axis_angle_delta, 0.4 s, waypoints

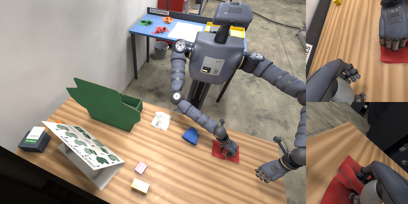R 471 223 15, 0 2 -100, 3 100 2, 24, tips 15 26 123, 21 65 125, 4 66 125, -12 61 121, -27 63 109. L 585 382 115, -19 28 -94, -53 78 34, 35, tips 15 -22 124, 21 -72 126, 4 -72 126, -12 -72 121, -28 -74 109. Base. Camera 1003 -134 962, -62 -18 -76, -30 95 2

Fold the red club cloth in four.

right position: 0.0 0.0 0.1; gripper: 0.6; thumb: 0.2 1.2 -0.3; index: 0.0 -0.8 -0.1; middle: 0.0 -0.5 -0.1; ring: 0.0 -0.2 0.0; little: 0.0 -0.3 0.0
left position: 0.0 0.0 0.0; gripper: 3.6; thumb: 0.0 0.0 0.0; index: 0.0 0.0 0.0; middle: 0.0 0.0 0.0; ring: 0.0 0.0 0.0; little: 0.0 0.0 0.0
base: 0.0 0.0 0.0
